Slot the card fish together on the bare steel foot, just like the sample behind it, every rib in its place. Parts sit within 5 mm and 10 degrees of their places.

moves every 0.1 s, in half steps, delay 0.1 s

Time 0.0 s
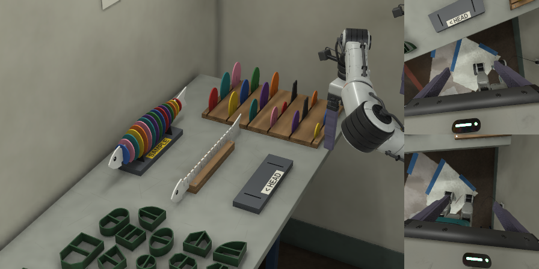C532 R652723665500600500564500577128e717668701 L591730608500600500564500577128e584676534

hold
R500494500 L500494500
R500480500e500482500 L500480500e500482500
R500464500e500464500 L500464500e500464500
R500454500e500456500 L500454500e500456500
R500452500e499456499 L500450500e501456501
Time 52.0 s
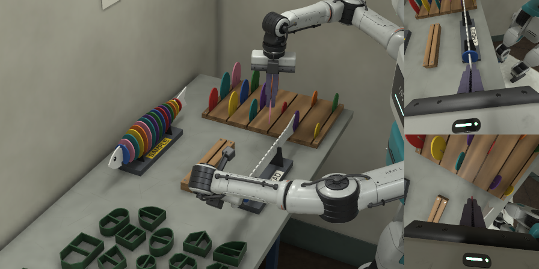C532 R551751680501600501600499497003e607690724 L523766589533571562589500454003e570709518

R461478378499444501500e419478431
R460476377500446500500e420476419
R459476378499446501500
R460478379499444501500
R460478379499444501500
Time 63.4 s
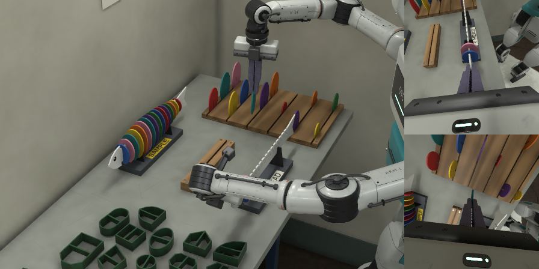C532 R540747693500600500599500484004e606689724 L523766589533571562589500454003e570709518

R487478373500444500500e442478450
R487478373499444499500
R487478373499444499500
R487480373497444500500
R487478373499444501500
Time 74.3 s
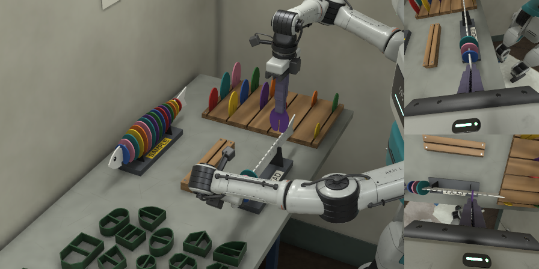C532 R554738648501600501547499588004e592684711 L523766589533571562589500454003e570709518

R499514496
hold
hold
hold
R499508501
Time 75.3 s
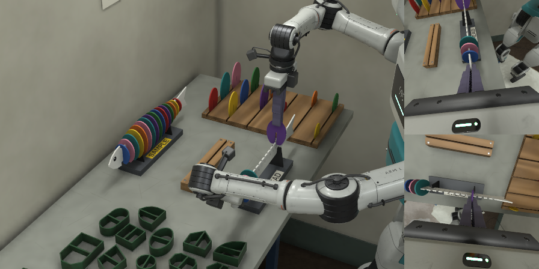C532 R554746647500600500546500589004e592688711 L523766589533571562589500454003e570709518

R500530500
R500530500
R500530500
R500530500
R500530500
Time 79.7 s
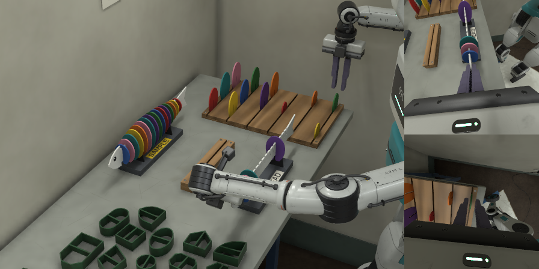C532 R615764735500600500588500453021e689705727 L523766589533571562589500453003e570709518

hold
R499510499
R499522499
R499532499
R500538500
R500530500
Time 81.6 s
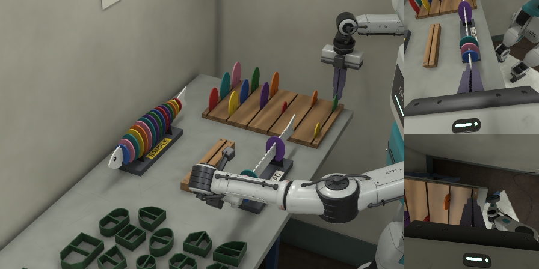C532 R615773735500600500588500453003e690704727 L523766589533571562589500454003e570709518

R499472499e500506500
R496452493e494508503
R486436483500494500500
R464434454500476500500
R443442427500458500500
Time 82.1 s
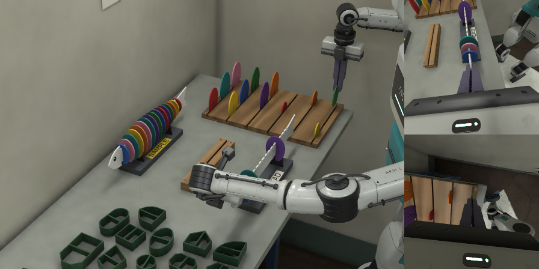C532 R612761732499600500590501457003e685704730 L523766589533571562589500454003e570709518

R433454415500448497500
R430466409499444499500
R427472406499442501500
R427474403499442501500
R426476405497444500500
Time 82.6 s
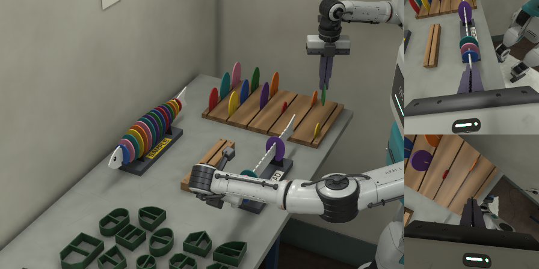C532 R593750707500600501600500508003e656698738 L523766589533571562589500454003e570709518

R427476406497442500500
R427476406499442501500e373470482
R426476405499442501500
R426474405499442501500
R426476405499444501500
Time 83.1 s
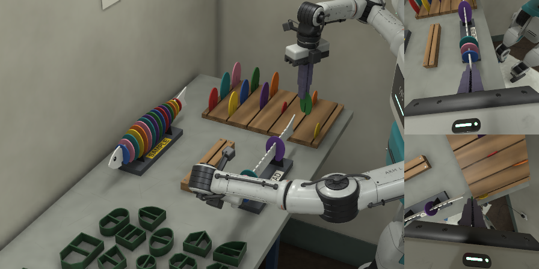C532 R573743680501600500580499560003e620690732 L523766589533571562589500454003e570709518

R427480406499444501500
R430488409499448501500e406480436
R440504422500466503500e426488441
R454518442500486503500e448496453
R475526469499496501500
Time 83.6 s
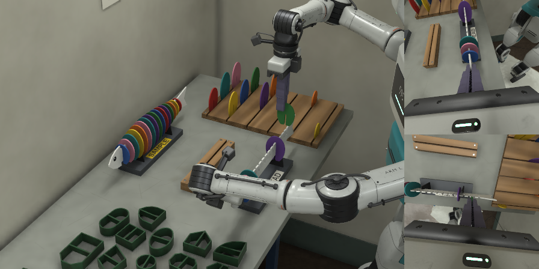C532 R555741656501600501547499588003e596687715 L523766589533571562589500454003e570709518

R490524490
R499514501
hold
R500500500
hold
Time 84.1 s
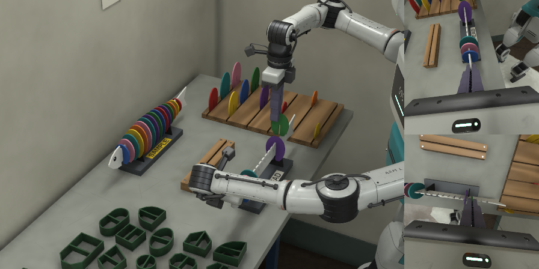C532 R553745654500600500547500588003e595688715 L523766589533571562589500454003e570709518

hold
R499504499
R499508499
R497510500
R500510500
R500510500
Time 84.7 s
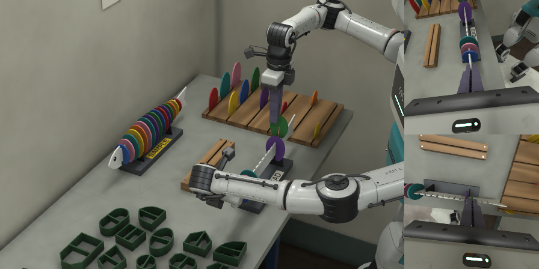C532 R552747654500600500547500588003e595689715 L523766589533571562589500453003e570709518

R500512500
R500512500
R500510500
R500510500
R500512500
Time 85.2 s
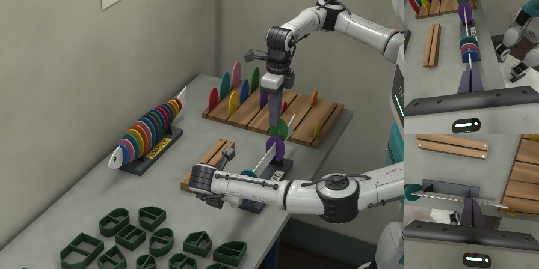C532 R552749654500600500547500588003e595690715 L523766589533571562589500454003e570709518

R500512500
R500514500
R500514500
R500512500
R500512500
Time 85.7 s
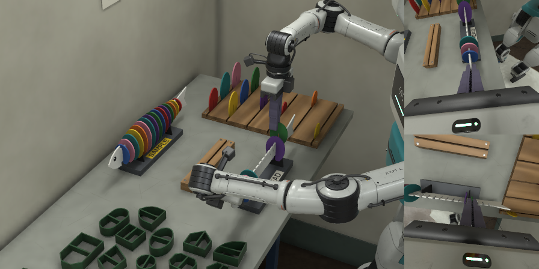C532 R552753654500600500547500588003e595691715 L523766589533571562589500454003e570709518

R500512500
R500512500
R500512500
R500512500
R500512500
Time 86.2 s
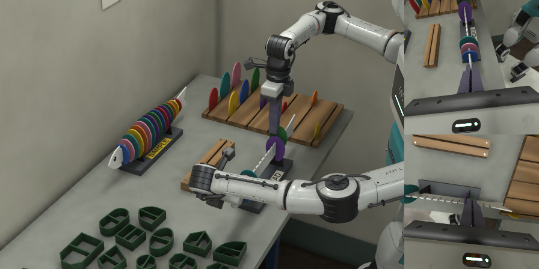C532 R552756654500600500547500588003e595693715 L523766589533571562589500454003e570709518

R500514500
R500514500
R500512500
R500514500
R499514499
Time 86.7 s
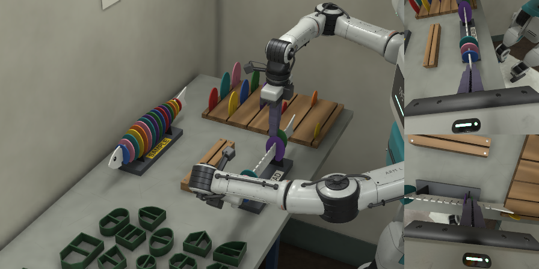C532 R553758654500600500547500588003e595694715 L523766589533571562589500454003e570709518

R499512499
R499512499
R499514499
R499514499
R499512499
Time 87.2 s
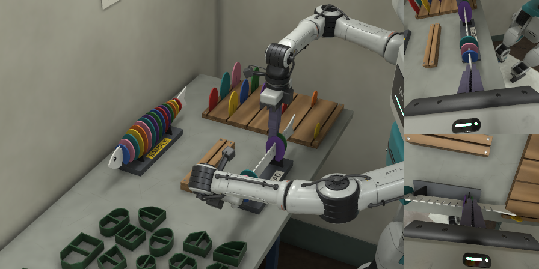C532 R552762654500600500547500588003e595696715 L523766589533571562589500454003e570709518

hold
hold
R500500500
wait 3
R499500499500500500510
hold
hold
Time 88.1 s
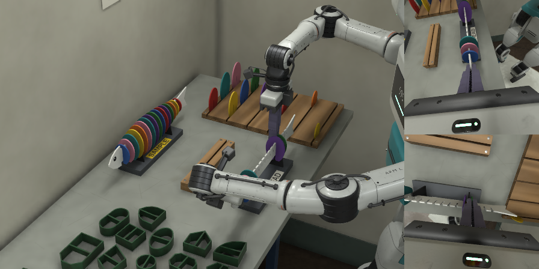C532 R552762654500600500547500588003e595696715 L523766589533571562589500454003e570709518

hold
R500500500
hold
hold
R500492500
R500480500
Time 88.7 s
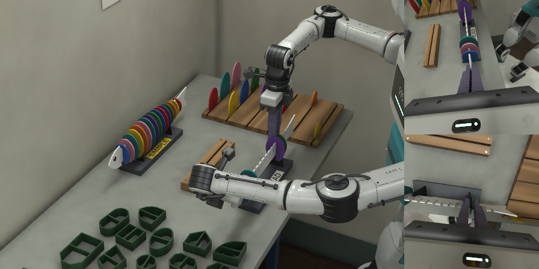C532 R552762654500600500547500588013e595696715 L523766589533571562589500453003e570709518

R499456501
R501434504500500500507
R515434527500508500500
R532450558500520500500
R546474587500538500500
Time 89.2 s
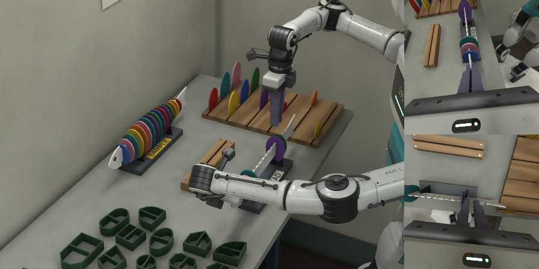C532 R556747660500600500553500585014e601690720 L523766589533571562589500453003e570709518

R553496605501552499500
R557510609501560499500
R557516609500562500500
R557518609500560500500
R557520609501560499500
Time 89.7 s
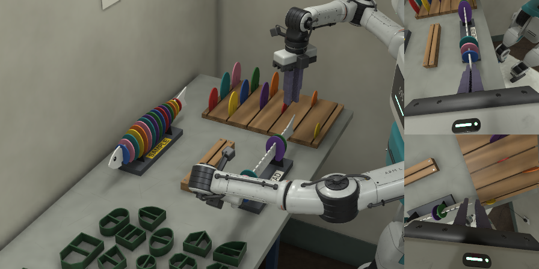C532 R571749690499600500590501544020e630695736 L523766589533571562589500453003e570709518

R557520609501560499500
R557518609501560499500
R557518609501560499500
R557520609501560499500
R556522608501560499500e579516489 Le500498500
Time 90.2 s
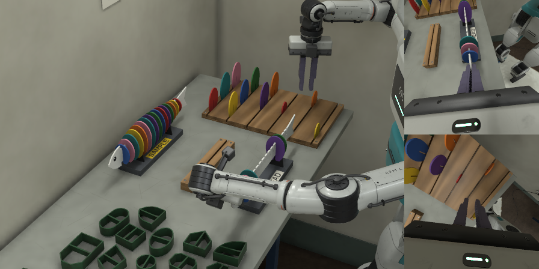C532 R587755721500600500599500486020e660698738 L523766589533571562589500453003e570709518

R556528605500558500500
R546534590500544500500
R536538571501524499500
R521534544503510500500
R511528520
